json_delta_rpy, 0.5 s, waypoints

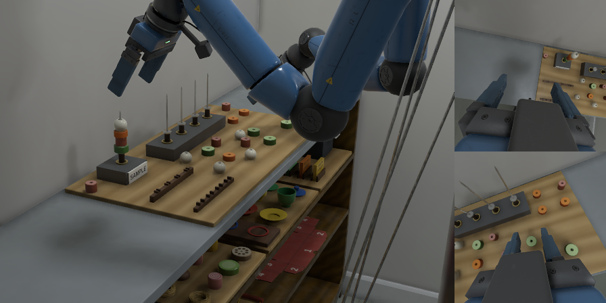R 414 -472 121, 64 -21 -74, -35 -94 -4, 44. L 549 118 308, 49 -10 -87, -21 -98 0, 94. Base. Camera 108 1289 651, 20 -91 -36, -97 -22 2

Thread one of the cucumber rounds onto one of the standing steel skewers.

{"right": {"position": {"x": -72.2, "y": -80.3, "z": -60.2}, "rotation": {"roll": 0.6, "pitch": 7.6, "yaw": -6.3}}, "left": {"position": {"x": 0.2, "y": 0.0, "z": -0.1}}}
